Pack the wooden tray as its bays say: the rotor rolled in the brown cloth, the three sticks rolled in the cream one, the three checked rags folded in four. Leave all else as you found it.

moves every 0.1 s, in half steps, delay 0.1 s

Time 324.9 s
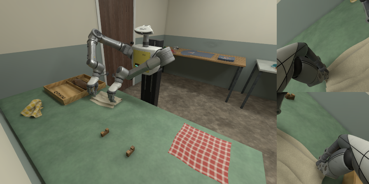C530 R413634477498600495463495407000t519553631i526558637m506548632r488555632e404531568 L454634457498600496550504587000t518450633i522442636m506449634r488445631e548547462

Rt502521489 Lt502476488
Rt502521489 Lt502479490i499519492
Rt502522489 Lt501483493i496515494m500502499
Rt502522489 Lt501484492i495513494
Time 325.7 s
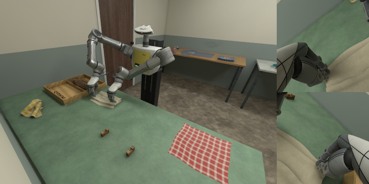C530 R413634477498600495463495407000t519553632i528557636m506548632r488555632e404531568 L454634457498600496550504587000t519450633i526443636m506448634r488445631e548547462

R497502498503502500500t497486503i496505500m501512503r500507500 Lt502481491
Rt498490503i498501499m501508503r500502500 Lt501485493i496514494m500503498
R498500499t498488502i499503499m500509502r500504500 Lt501485493
R498500499500502500500t499495501i499502500m500503501r500502500 Lt501484493i497515494
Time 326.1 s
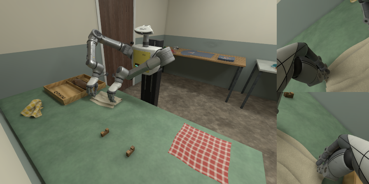C530 R413635476498600497461496408000t518544634i526559636m506558635r488561632e404531568 L454634457498600496550504587000t519449633i526442636m506449634r488445631e548547462

R498500499501502498500t499494500i500505500m500506500r500505500 Lt502481491i497517493
R498500499t500498500i500503500m500503500r500502500 Lt502482491i496516493
R497500498t499495500i500505500m500505500r500505500 Lt501483492i495514494
R497500498501502498500t500498500i500502500m500502500r500502500 Lt502482491i495516493m499504498
